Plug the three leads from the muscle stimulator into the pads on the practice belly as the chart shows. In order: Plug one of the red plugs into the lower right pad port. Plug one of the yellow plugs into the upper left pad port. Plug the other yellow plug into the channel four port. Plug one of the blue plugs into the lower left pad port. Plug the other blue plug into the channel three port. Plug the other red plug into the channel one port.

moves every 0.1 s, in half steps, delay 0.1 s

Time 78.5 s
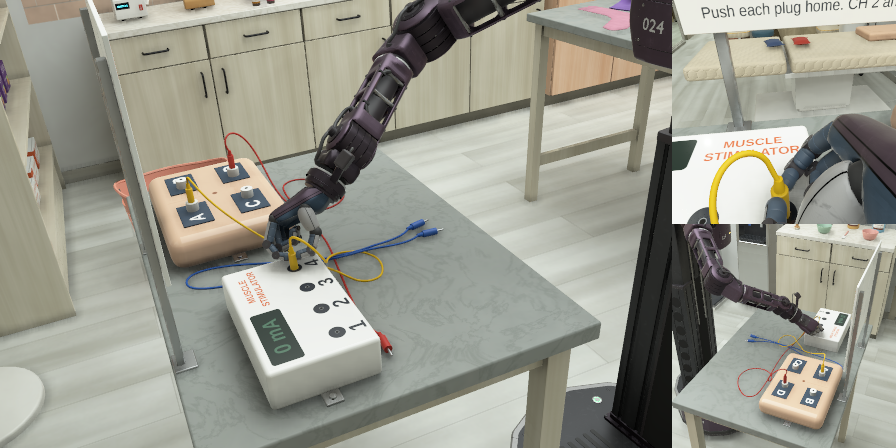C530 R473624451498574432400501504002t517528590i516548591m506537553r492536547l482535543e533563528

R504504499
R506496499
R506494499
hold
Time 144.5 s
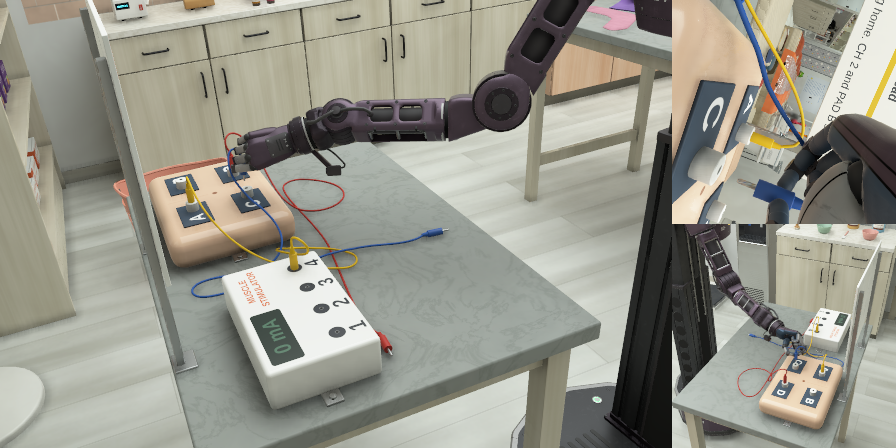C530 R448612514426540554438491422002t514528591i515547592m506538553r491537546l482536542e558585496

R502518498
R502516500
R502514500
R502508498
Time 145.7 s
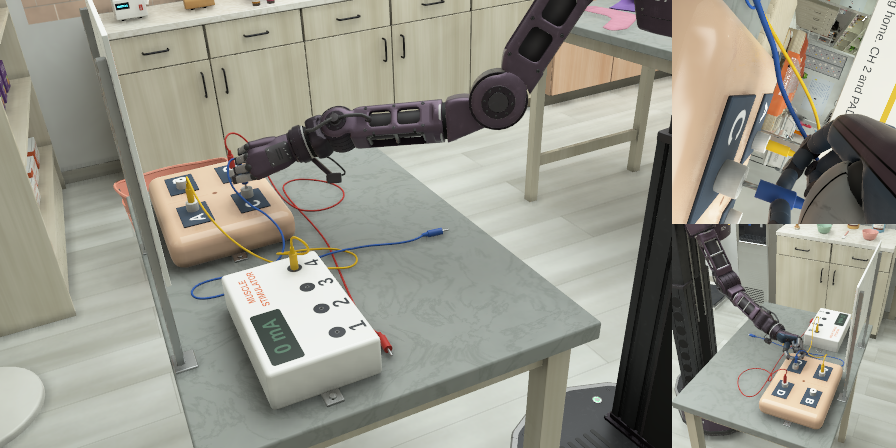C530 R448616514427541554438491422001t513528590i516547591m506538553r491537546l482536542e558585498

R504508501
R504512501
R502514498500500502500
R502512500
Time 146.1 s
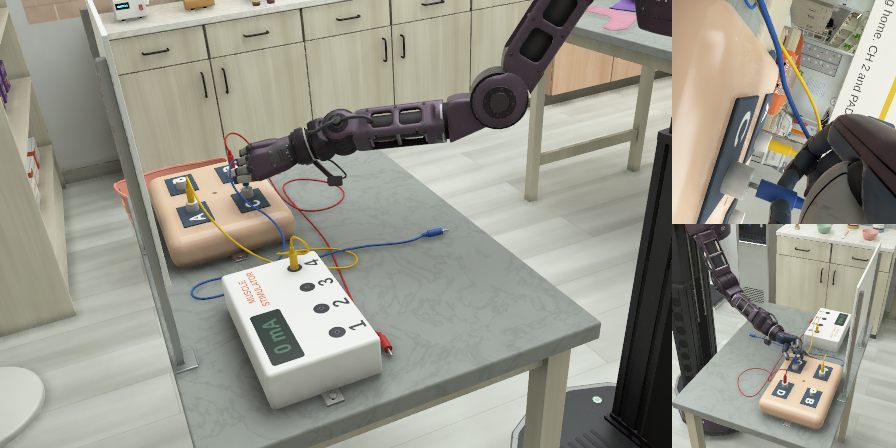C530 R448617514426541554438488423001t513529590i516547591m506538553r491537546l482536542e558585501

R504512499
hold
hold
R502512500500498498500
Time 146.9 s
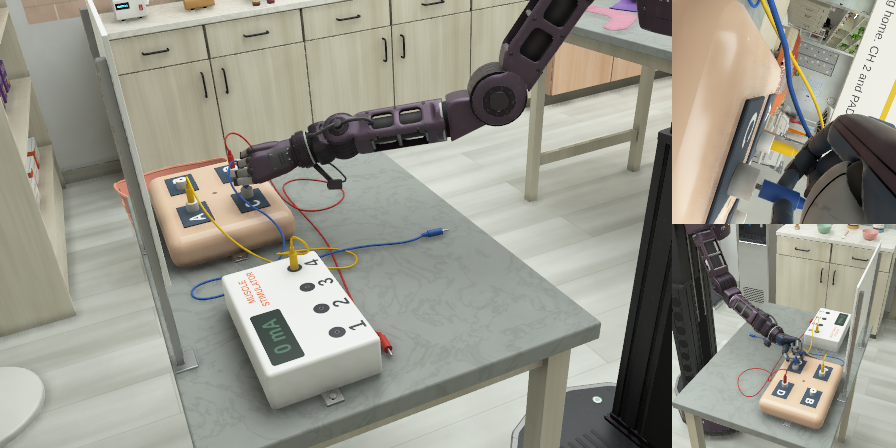C530 R448619514425540553438488423001t512529590i515547592m506538553r491537546l482536542e558585504

R502512500
R500502498
R501496496
R501494496
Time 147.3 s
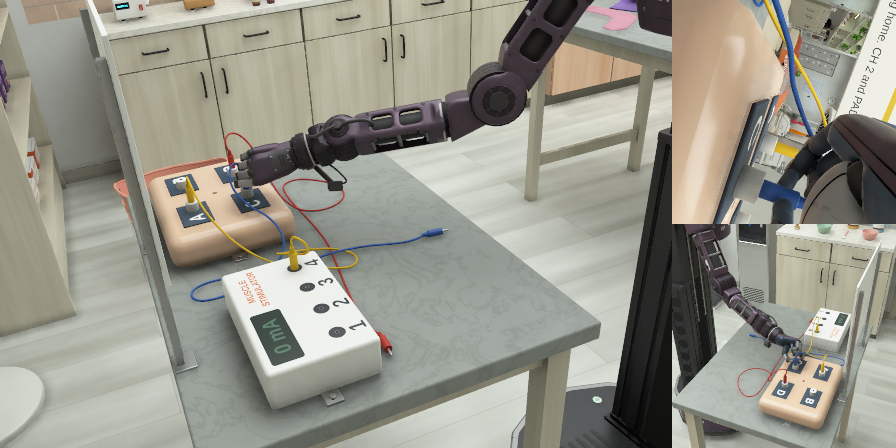C530 R448619514426541553438488422001t513529590i515547592m506538553r491537546l482536542e558585503

hold
Rt506519488
Rt506518490i504483489
Rt505513493i503487493m500500499
R502500498t504512494i502489494
R502504498t504514492i503487492
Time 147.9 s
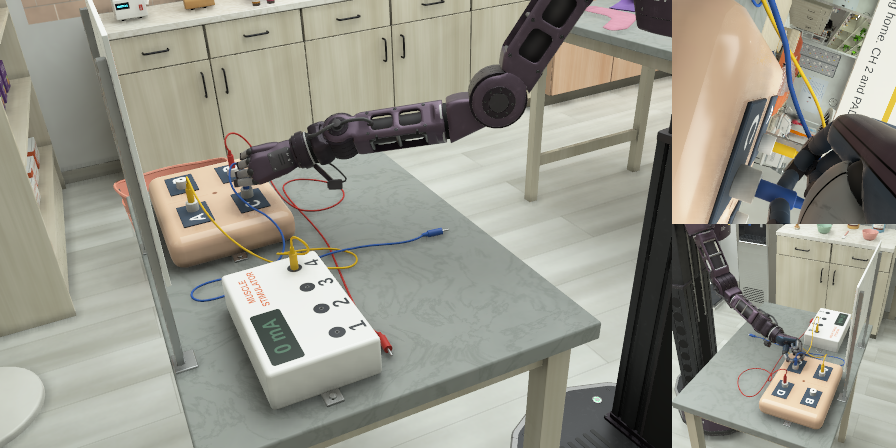C530 R448618514426541553438488422001t514528591i515547592m506538552r491537546l482536542e558585502

R502506498t502508497i501493497
Rt500501500i499500500m500500501
Rt501498500i500502500
Rt501496500i500504500
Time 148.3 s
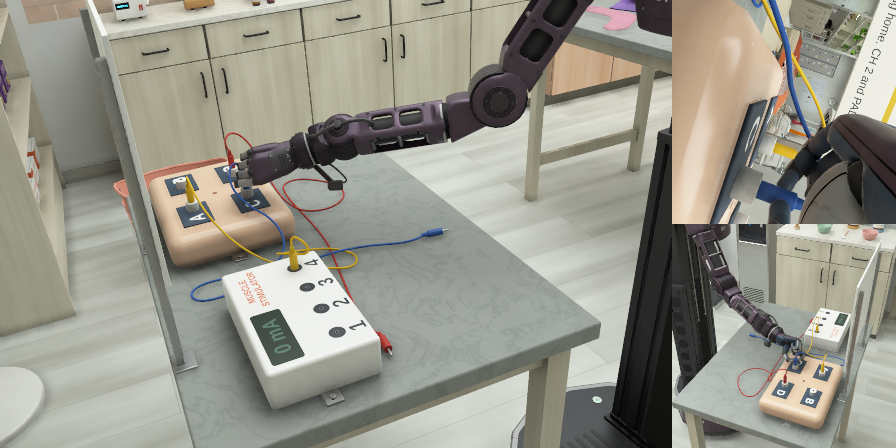C530 R448619514426541553438488422003t513528591i515548592m506538552r491537546l482536542e558585503

Rt501491500i499510499m500499502r500500501l500500501
Rt500491501m500499505r500497503l501498503
Rt500497500i499506500r500499504l501498505
Rm500500505r500498506l500499503
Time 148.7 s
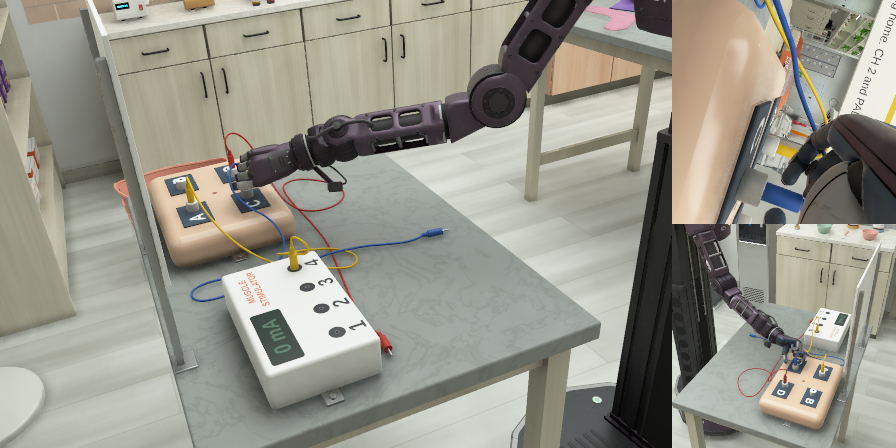C530 R448619514426541553438488422016t514519591i514557591m506537556r492535549l482534544e558585503

R505496497t500503499m500500505l500499504
R507494495i500499500r500500503l500499503
R514488488r500500502
R523480482r500500502
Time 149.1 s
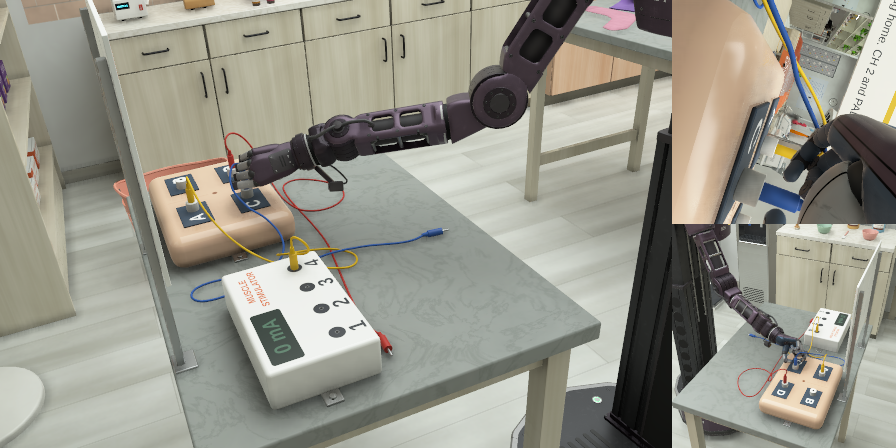C530 R449619514426541553438488422013t514521590i514557592m506537561r492534554l482533549e560586501

R532470477
R539458474
R539448474m499500501e538512452
R537442474e536510465
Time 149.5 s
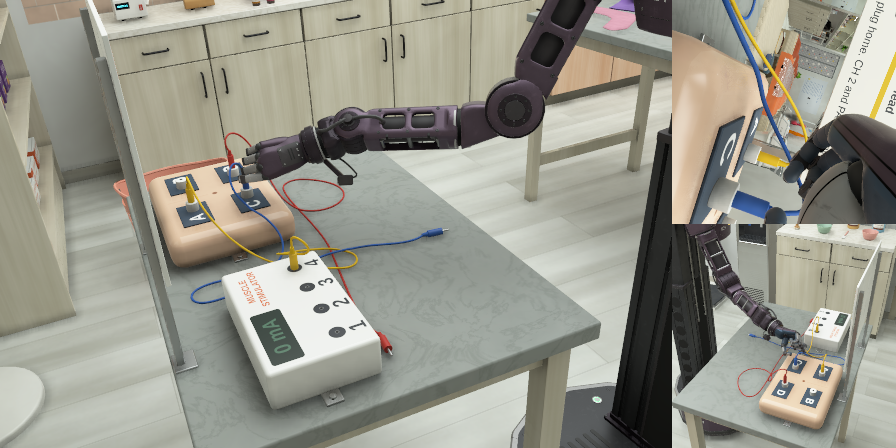C530 R455612509425541553438488422012t514522590i514557592m506537562r492534555l482533550e566588490

R532446481e530508481
R523456485e519504485
R514474490e511502494
hold
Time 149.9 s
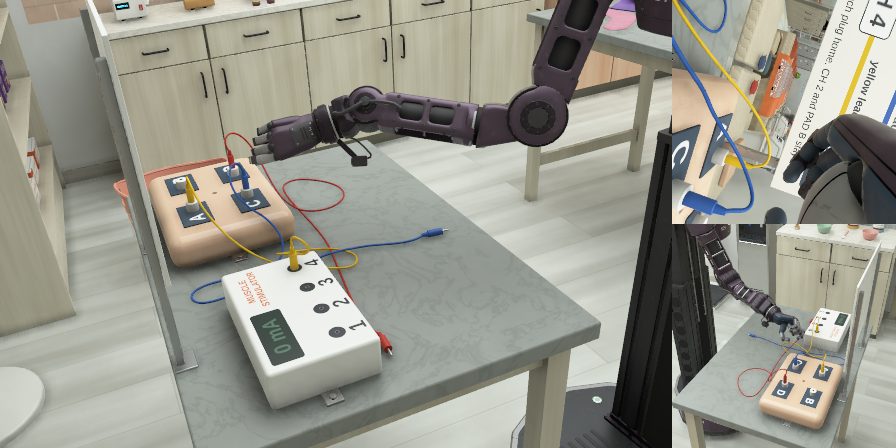C530 R460603506426541553438488422012t514522590i514557592m505537562r492534555l482533550e571589486

R502496498
hold
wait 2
R502500500 B500500501
R503500507500502500500 B500500503
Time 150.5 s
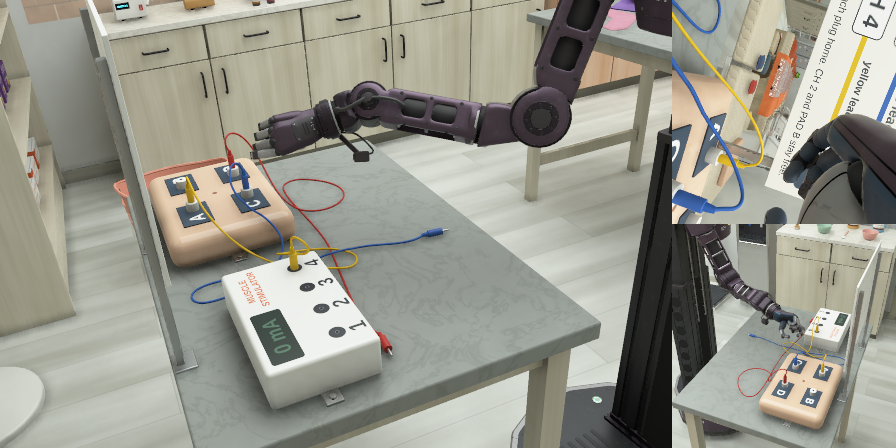C530 R460602505426541553438488422012t514522590i514557592m505537562r492534555l482533550e571589486

R504498511 B500500505
R504498515500504500500 B500499507
R505498521500504500500 B499499509
R506498525500506500500 B499499512
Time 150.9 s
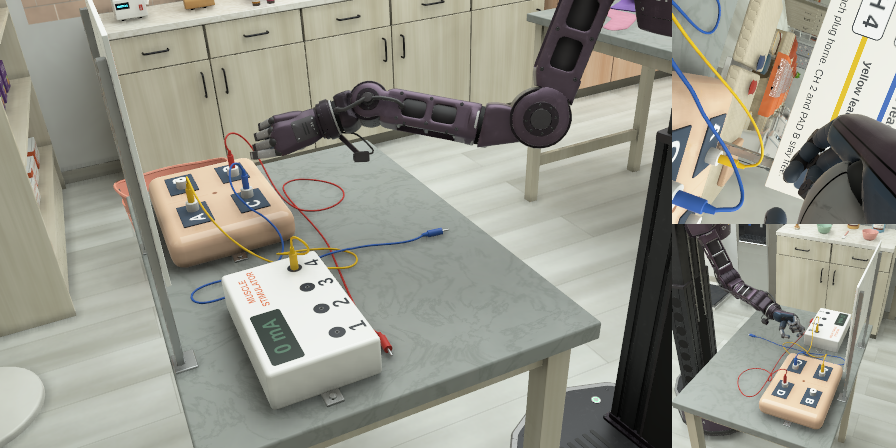C530 R460602505426541553438488422012t514522590i514557592m505537562r492534555l482533550e571590486

R507498530500506500500 B499499513
R509498532502506500500 B499499515
R508500538502506500500 B499499517
R509498542500508500500 B499499519
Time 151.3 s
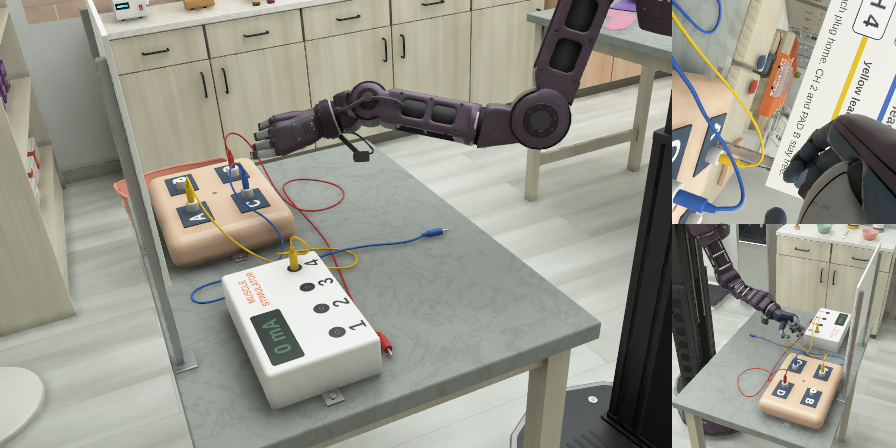C530 R460602505426541553438489422012t514522590i514557592m505537562r492534555l482533550e571590486

R509498544500508500500 B499499520
R511500546500510500500 B499499521
R512500549500510500500 B499499522
R512498551500510502500 B499498523
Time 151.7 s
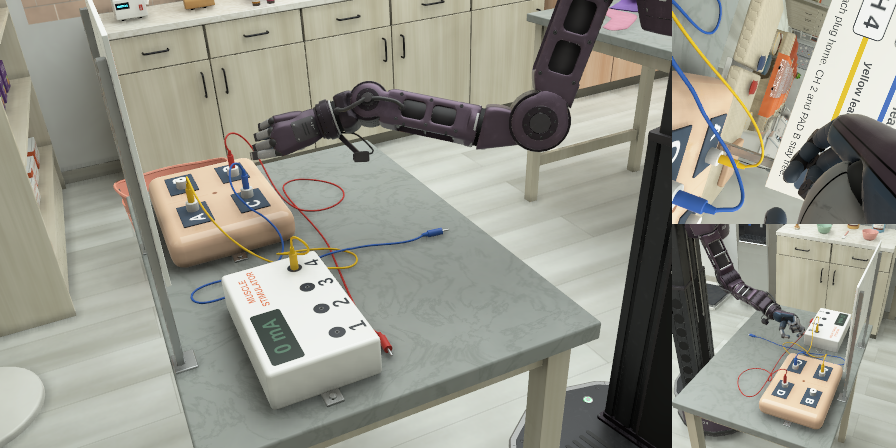C530 R460602505426541553438488422012t514522590i514557592m505537562r492534555l482533550e571591485

R511498555500510502500 B499498524
R511498557500510500500e504506525 B499498524
R513500557500512500500e504506523 B499499525
R513498555500512500500 B499498526
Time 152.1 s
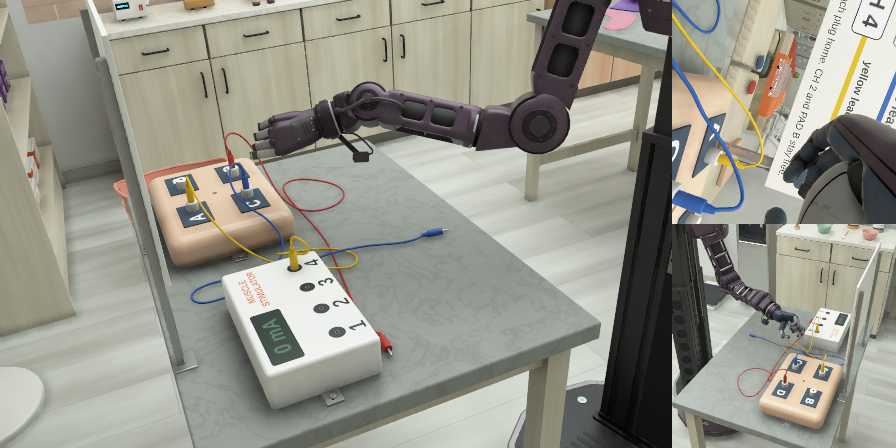C530 R460602505426541553438488422012t514522590i514557592m505537562r492534555l482533550e571592486

R513498555500512500500 B499498526
R511498557502510500500 B498498525
R511500559502510500500 B498499525
R513498557500510500500 B499499525
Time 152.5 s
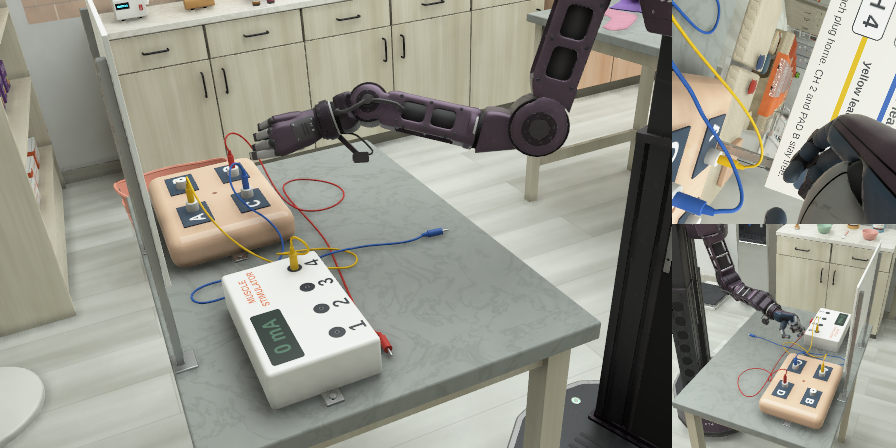C530 R460602505425540553438488422012t514522590i514557592m505537562r492534555l482533550e571593487

R514498553500510500500 B499498525
R512500551500510500500 B499498523
R510500550500510500500 B499498523
R510498548500510500500 B499499521
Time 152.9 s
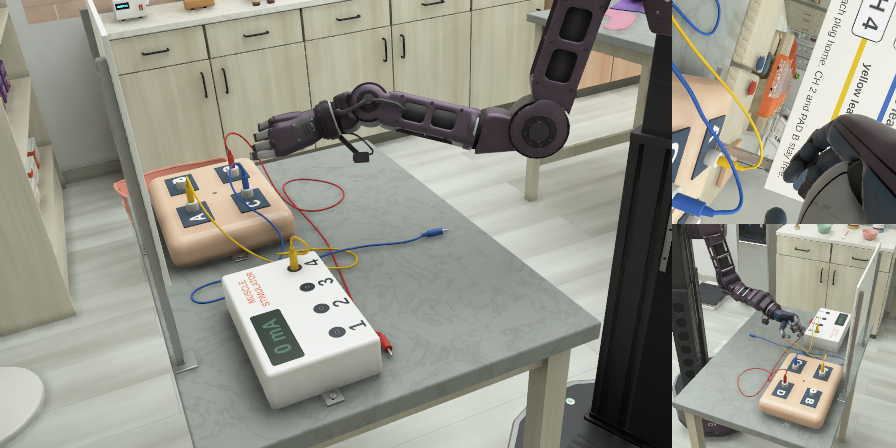C530 R460602505425541553438488422012t514522590i514557592m505537562r492534555l482533550e571593486

R509498544500510500500 B499499520
R510498540500508500500e503502521 B499499518
R508498538500508500500 B499499517
R509500534502506500500 B499499516
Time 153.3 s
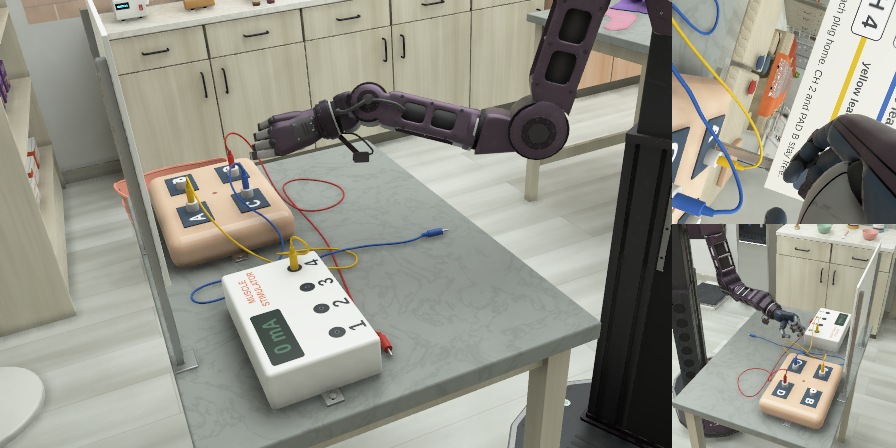C530 R460602505426541553438488422012t514522590i514557592m505537562r492534555l482533550e571593487

R507500530500506500500 B499499514
R506500523500504500500 B499499511
R505498521500504500500 B500499509
R505498517 B500500508
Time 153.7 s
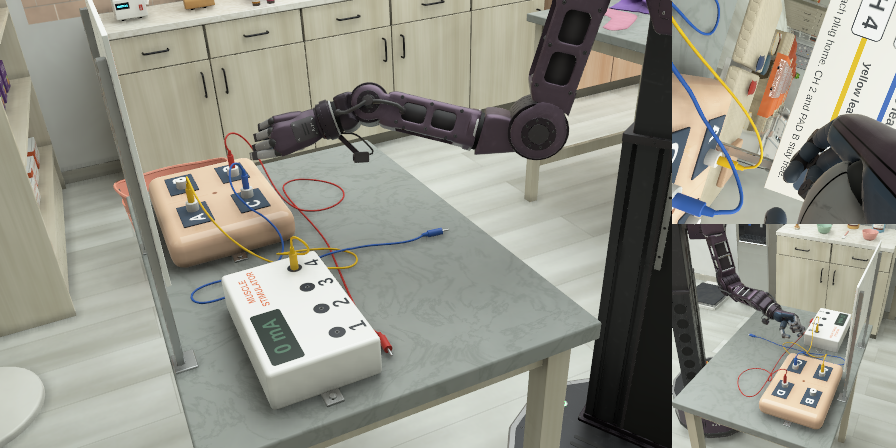C530 R460602505425541553438488422012t514522590i514557592m505537562r492534555l482533550e571594487

R504498511500502500500 B500500506
R503498505500502500500
hold
R500500500
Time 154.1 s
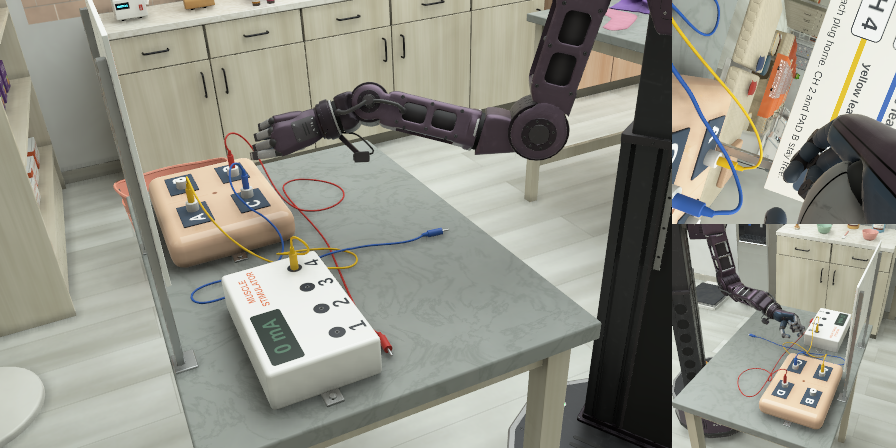C530 R460602505426541553438488422012t514522590i514557592m505537562r492534555l482533550e571594487

hold
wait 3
R499494496500498500500
R492486489502492500500
R484472477504486503500
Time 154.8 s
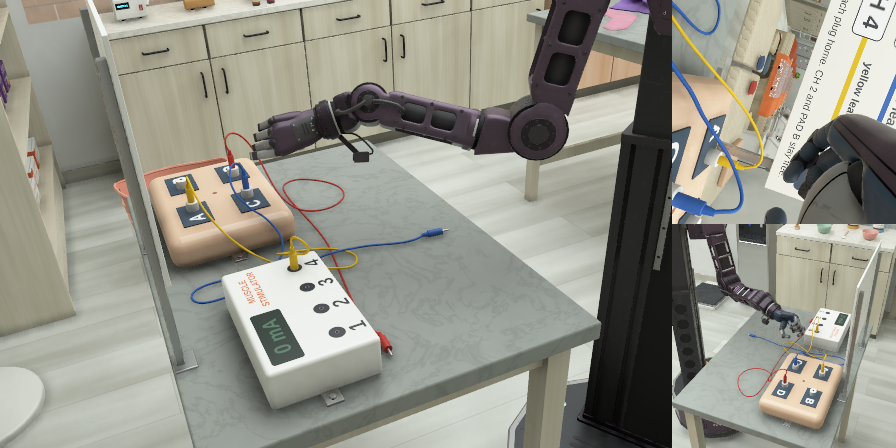C530 R460602505425541552439488422012t514522590i514557592m505537562r492534555l482533550e570594487

R476462464508478503500e477494541
R474454451510470502500e469490554
R474452437514462500500e463486567
R480454424519454497500e456478572
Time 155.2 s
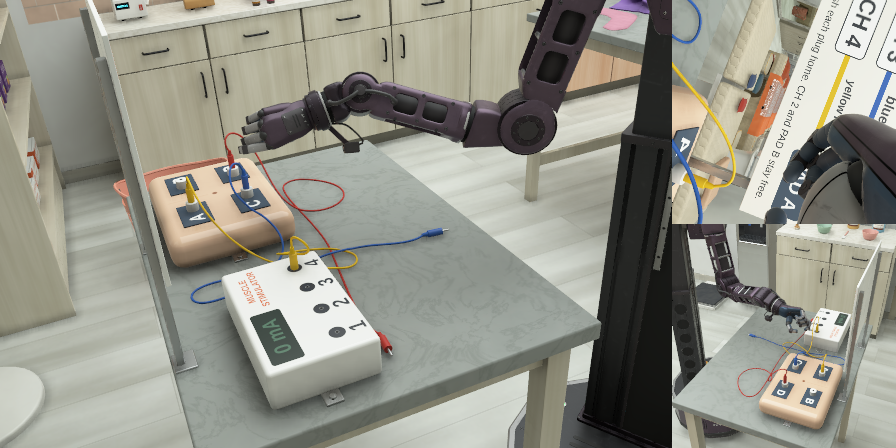C530 R455594497417538542452492413012t514522590i514557592m505537562r492534555l482533550e565592496

R491462409526448492500e450470583
R506476402531442487500e445458590
R527500399538438480500e442448592
R549524399543432473500e436434591
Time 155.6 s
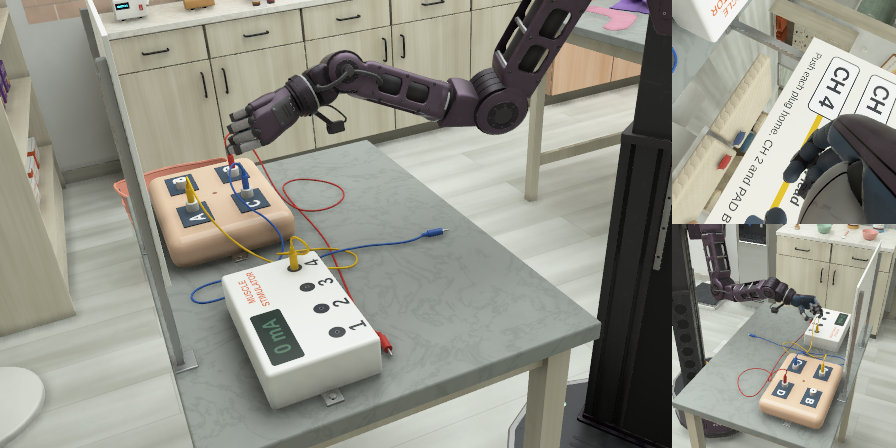C530 R453588479409538518485511402012t514522590i514557592m505537562r492534555l482533550e555585511

R572546404547430463500e431422584
R595562416546430455500e427412571
R613568431541432448500e426406555
R625566452534438443500e429404539
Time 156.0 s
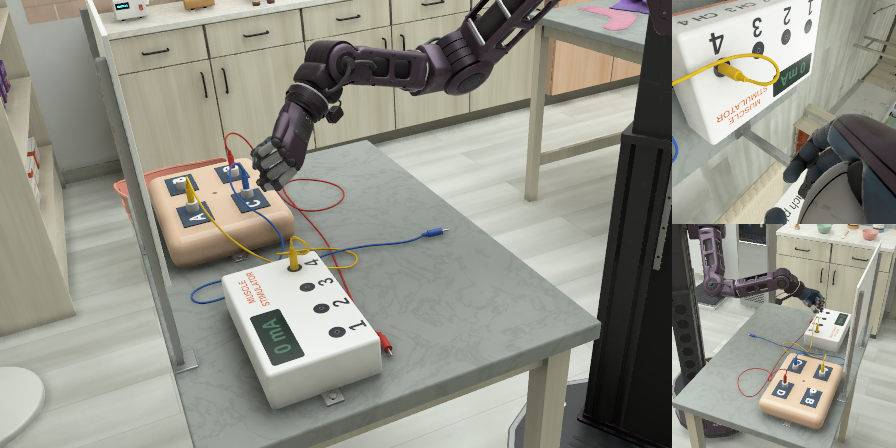C530 R467598460419558493534537413012t514522590i514557592m505537562r492534555l482533550e542570525

R630556475529448436500e433404525
R627542503525462431500e439404516
R620528532526476429500e447402514
R608516560528490430500e457402513
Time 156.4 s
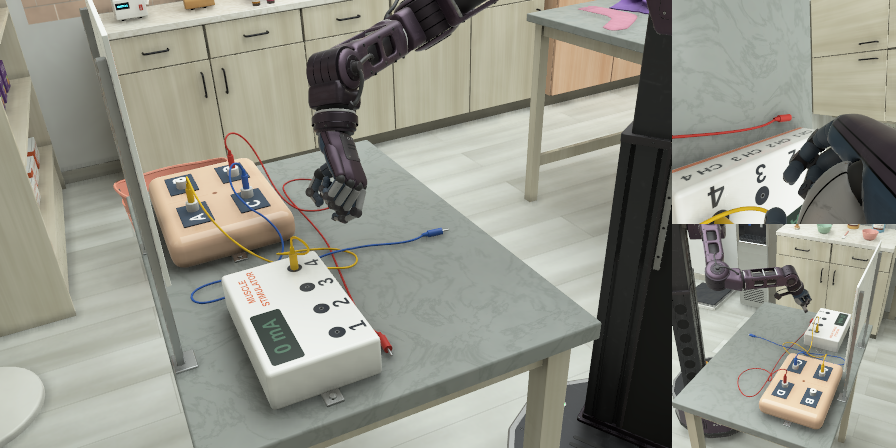C530 R493609456453587486572528437012t514522590i514557592m505537562r492534555l482533550e530551530

R596504583530502430500e467402515
R581490596531514434500e475406514
R566476602530524438500e485410516
R554466600529532446500e493412517
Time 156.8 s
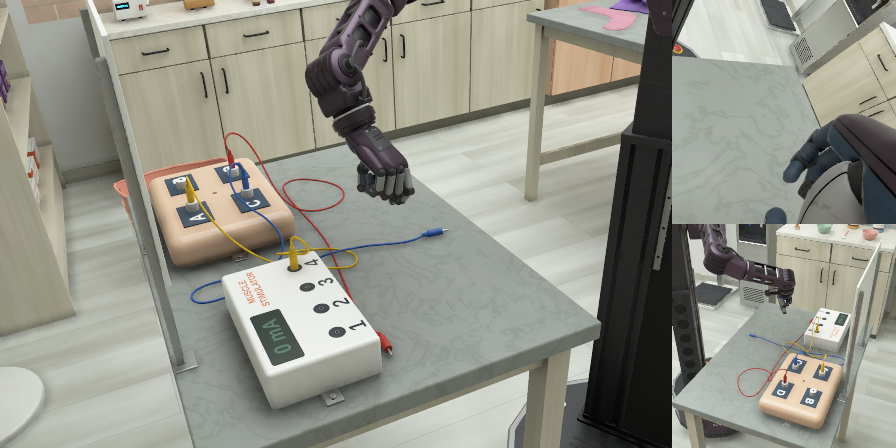C530 R512610473495600505578507438012t514522590i514557592m505537562r492534555l482533550e525532533

R542460592526538452500
R533458584525540460500
R524456573522542465500
R518460562517540472500e512444514
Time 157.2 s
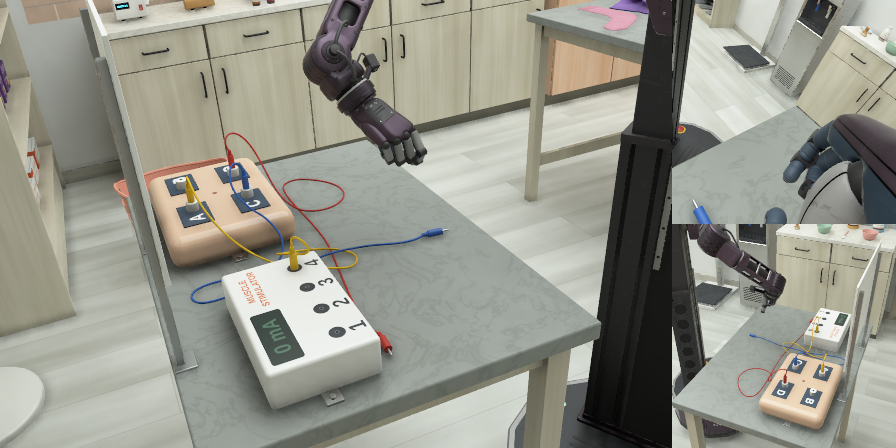C530 R520602491528594518561497420012t514522590i514557592m505537562r492534555l482533550e526517536

R512464551514536478500e514456514
R508470538509530483500e514470514
R506476527508522489500
R503486517505514493500
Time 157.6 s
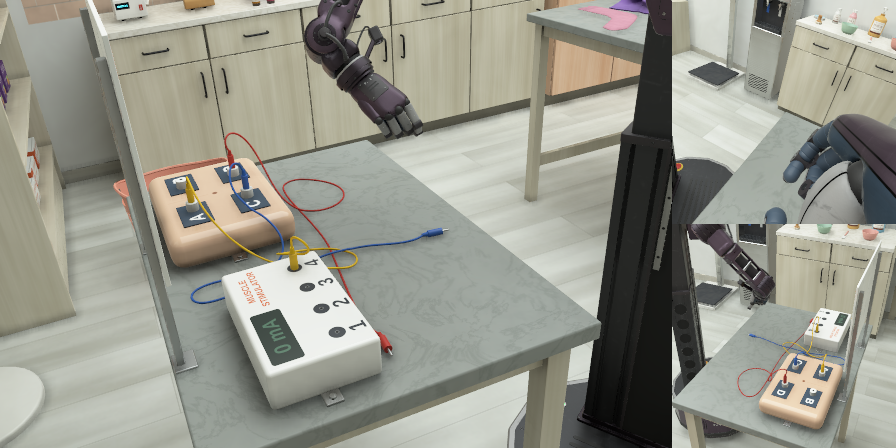C530 R523595501545588517540497408012t514522590i514557592m505537562r492534555l482533550e528509538

R503492507503508496500
hold
hold
hold
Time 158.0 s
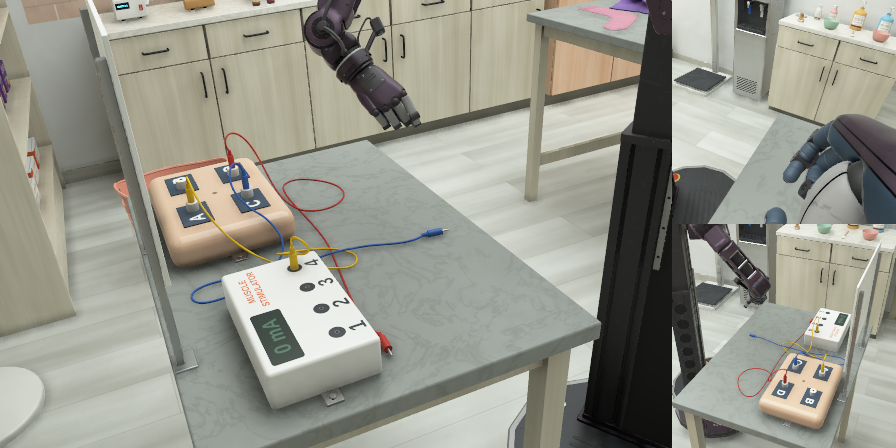C530 R523594502548587516535498406012t514522590i514557592m505537562r492534555l482533550e529508538

hold
hold
R500502498
hold
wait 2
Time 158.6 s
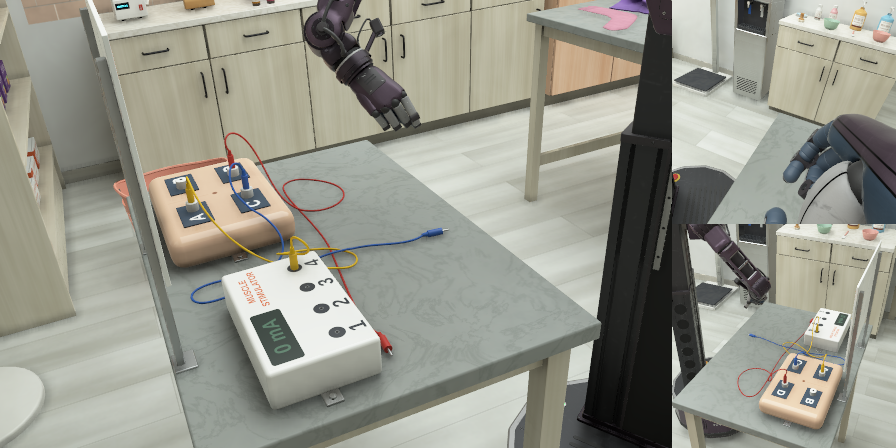C530 R523594502548587516535498406012t514522590i514557592m505537562r492534555l482533550e529508538

R503510496
R503524494502500500500
R503548494
R503566492504500503500
R503586492
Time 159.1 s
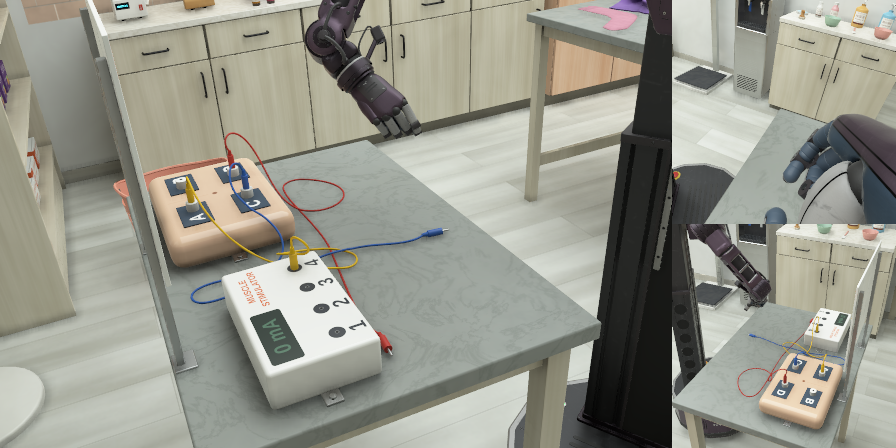C530 R524601502548586516535498406012t514522590i514557592m505537562r492534555l482533550e527515537

R504596490
R506602491
R506600491500500500500
R505588493
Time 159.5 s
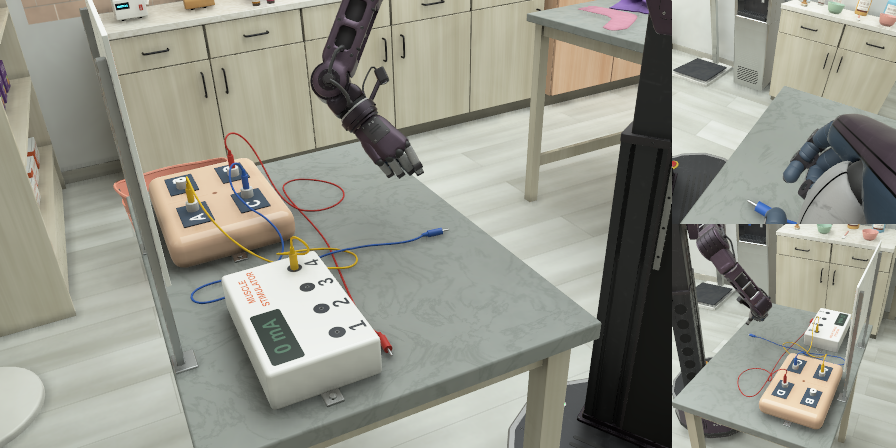C530 R524619500547586517535499406012t514522590i514557592m505537562r492534555l482533550e526533534

R503574492498500500500
R503552494
R503532496
R502514498
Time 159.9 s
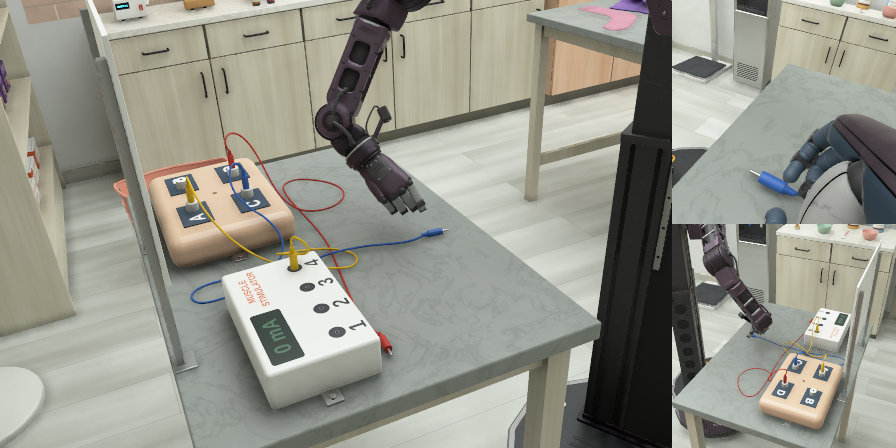C530 R524633499548586516535498406012t514522590i514557592m505537562r492534555l482533550e527544530

hold
R500500498
hold
hold
R508500489500504500500
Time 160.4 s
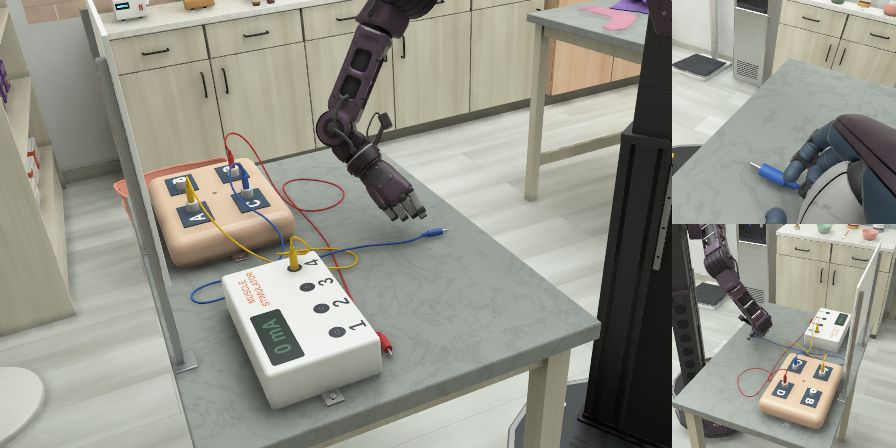C530 R525634499548586516535498406012t514522590i514557592m505537562r492534555l482533550e527544530

R518504479500508500500
R528508464500514500500
R533514459500516502500
R526522466500514502500
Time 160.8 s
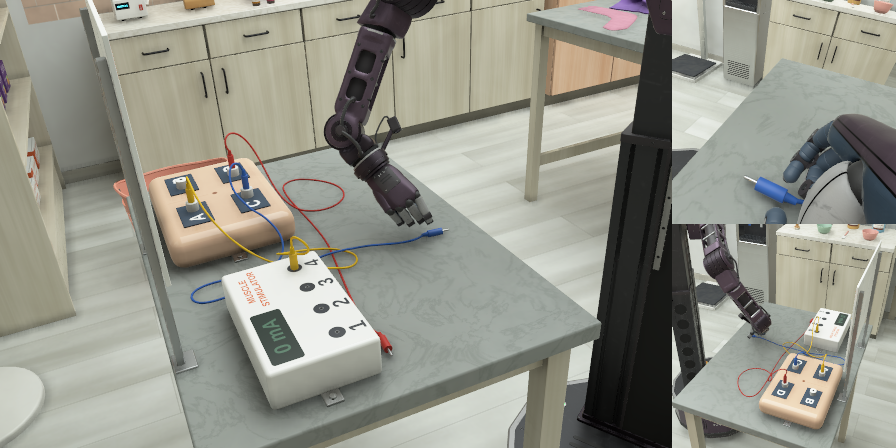C530 R529636493549586513528498404012t514522590i514557592m505537562r492534555l482533550e528544531

R515530480
R506530491
R503526496
R502518498
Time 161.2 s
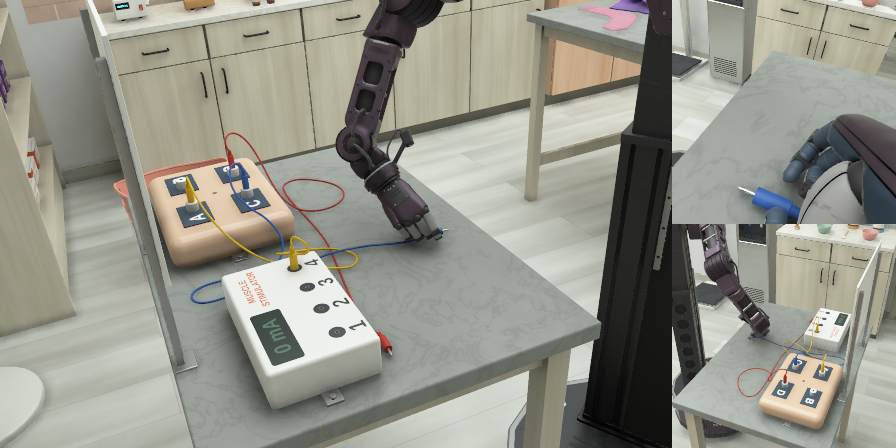C530 R531641491549587511525498403012t514522590i514557592m505537562r492534555l482533550e529549529

R502514498500500500500
hold
hold
Rt500504501i500495500
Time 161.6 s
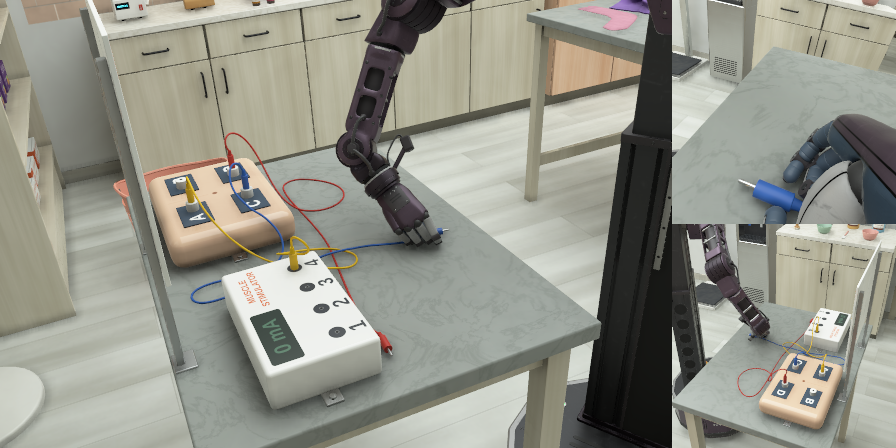C530 R531643491549587511525498403012t515522590i514557591m505537562r492534555l482533550e529551528

hold
hold
Ri500495500
Rt499503500
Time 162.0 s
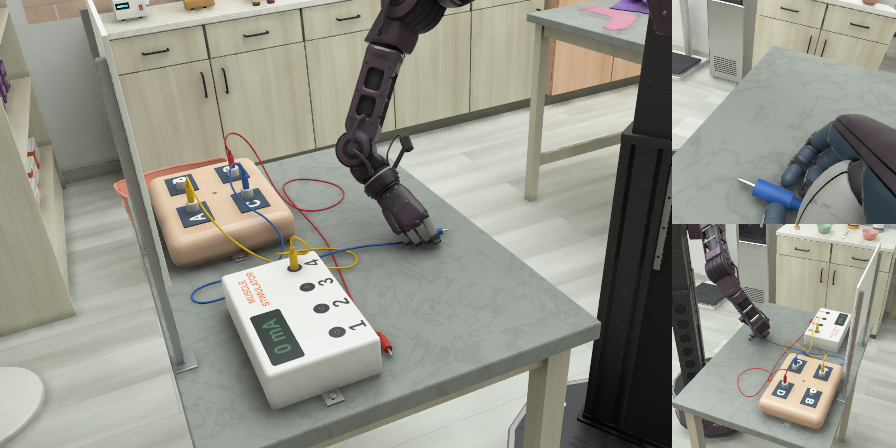C530 R530643491549587511525498403008t516524590i515552591m505537562r492534555l482533550e529551528

Rt499498500i501495500
Ri501495500
hold
Ri500496501
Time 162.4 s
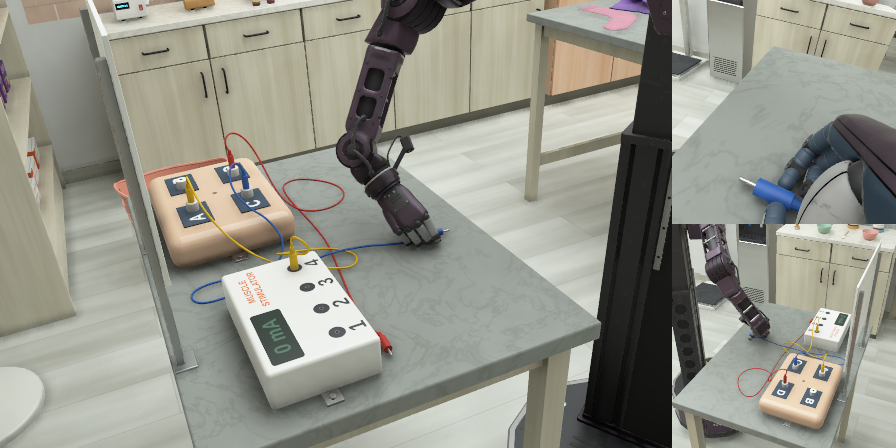C530 R531643490549587511525498403006t516523589i516547591m505537562r492534555l482533550e529551528

Ri500496500
R502504502500500500500t499502500i500498499
Rt499509497i501493495m500500498r500500498l501500499
Rt500514495i502489492m500500497l501500498
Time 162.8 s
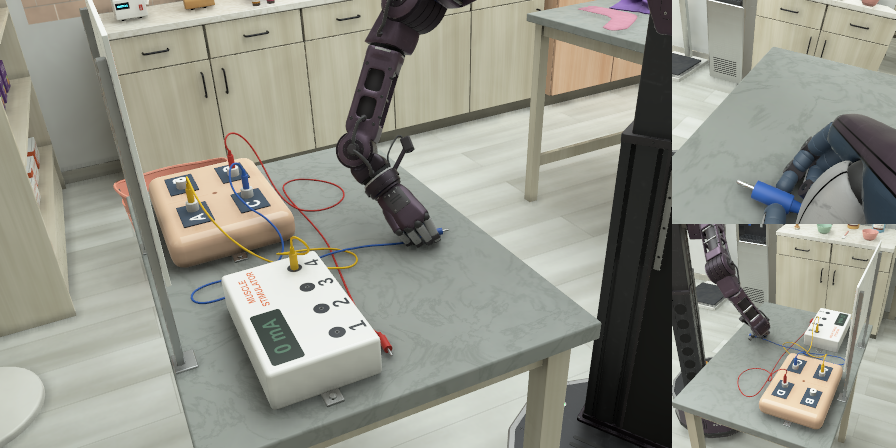C530 R531643491549587511525498403004t516525589i516545591m505537562r492534555l482533549e529551528

Rt500513495r500500497
R502500498t501514494i503487492m500500497l501500498
R502496498t500513494r500500498l501500498
R502486498m500500497r500500498
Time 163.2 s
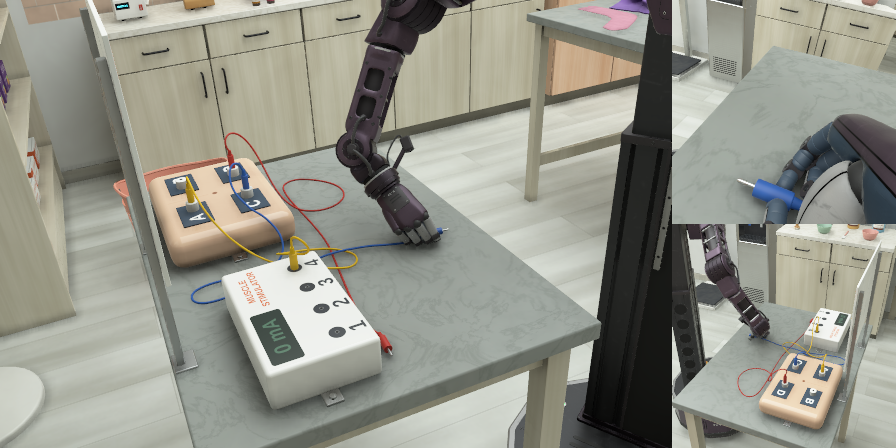C530 R531643491549587511525498403002t516527590i516545591m505537558r492534552l483533547e529551528

R502476500t500511495i502488493r500500498l500500498
R499462506t500507497i502492495m500500497r500500498l500500498
R498452514t500505498i501493496r500500498
R497452516m500500498r500500498l500501499
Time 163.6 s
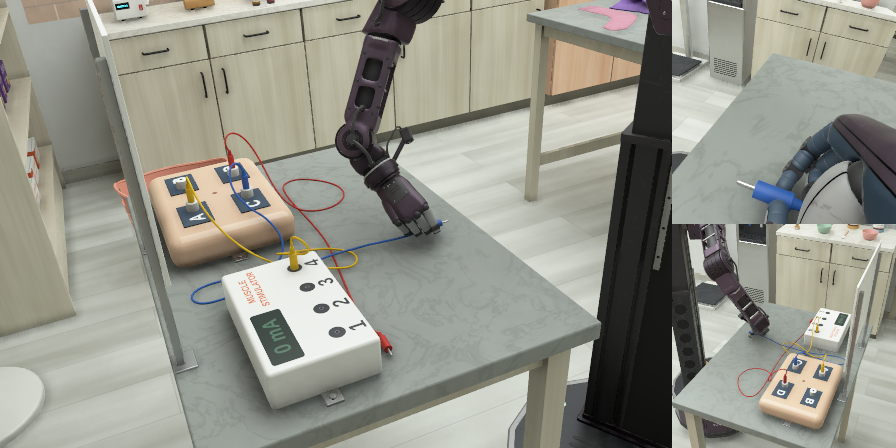C530 R530636492549587511525498403002t515526590i516545592m505537555r492534550l483533545e528544531

R498460514m500500498r500501498l500501499
R498474510
hold
hold
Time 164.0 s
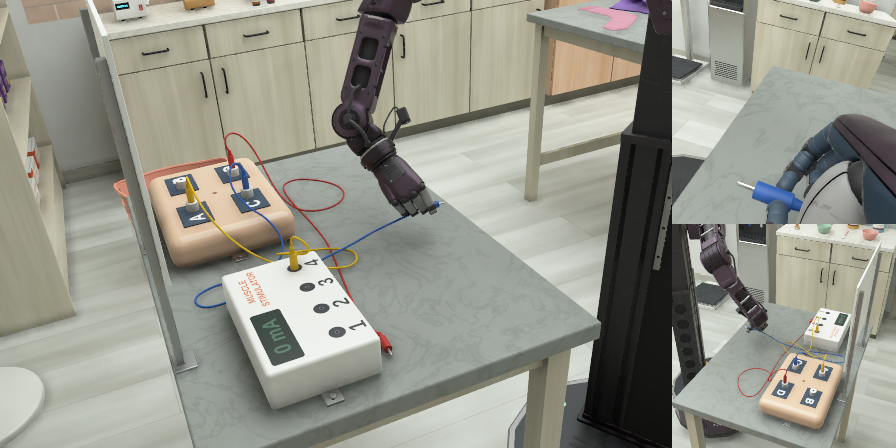C530 R530631495549587511525498403002t515526590i516545592m505537553r492534548l482534544e527539533

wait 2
Rm500501499r499501499l500501499
Re505508505
Re511512510
Re514514512
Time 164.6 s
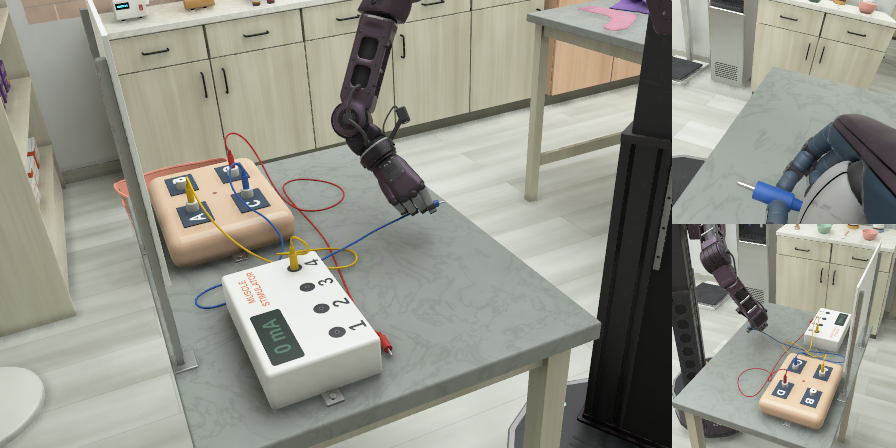C530 R530631494549587511525498403003t515526590i516545592m505538552r491535547l482535543e528540534

Re514514512
Re516516513
Re516516513
R499496496499502504500
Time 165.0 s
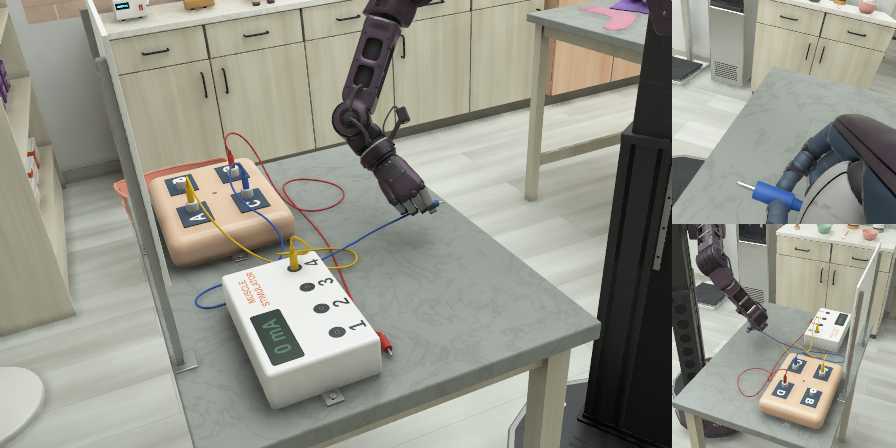C530 R530631494549587511525498403003t515526590i516545592m505538552r491535547l482535543e531542537

R494490489498502510500
R485482479497504520500
R478476472495506528500
R473470467494510536500
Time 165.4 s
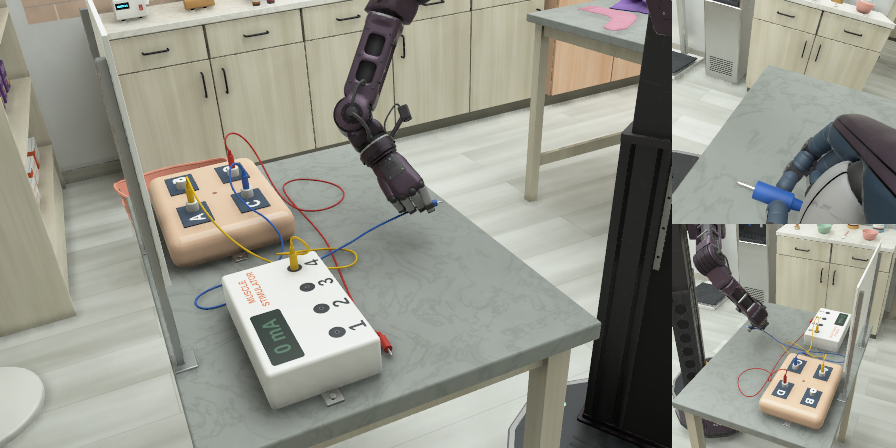C530 R527629492542591508523499403003t515526590i516545592m505538552r491535547l482535543e530537538

R470468463494510537500
R468466460494510539500t501506497r500501500
R468466458494510539500i501494497
R468468460494510539500
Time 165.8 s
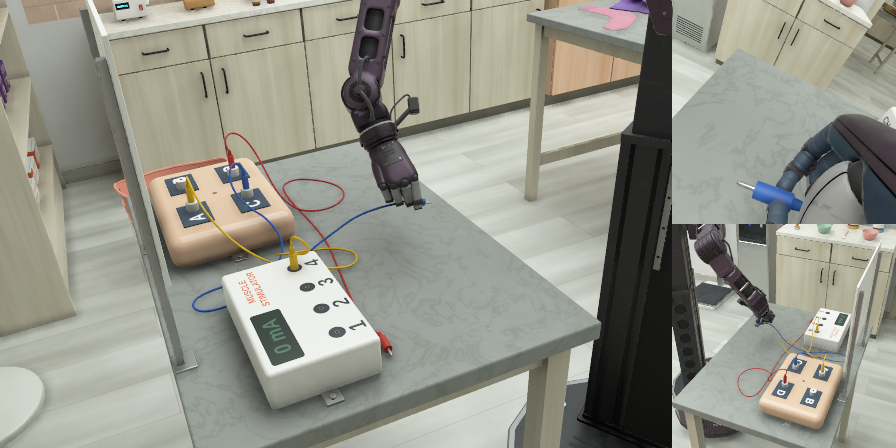C530 R520623485518598503517500401003t515526590i516545592m505538552r491536547l482535543e526524536

R468472458494510539500
R464474458495510540500
R463478453497510540500
R460482449497510542500
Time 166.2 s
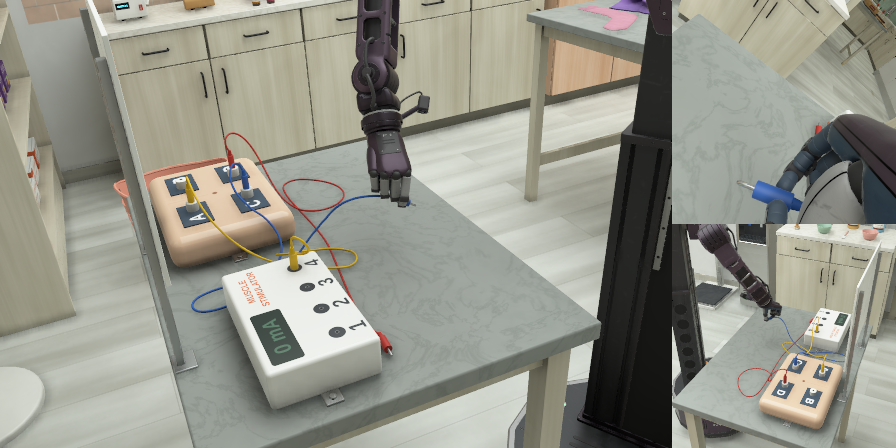C530 R513618477491600500510500400003t515526590i516545592m505538552r491536547l482535543e525518534

R457486442497510542500
R453488444497510542500t501507496i502492495
R454490446499510540500t501509496i502490494e528582527
R454488446499510540500t501510495i502489493e533600520
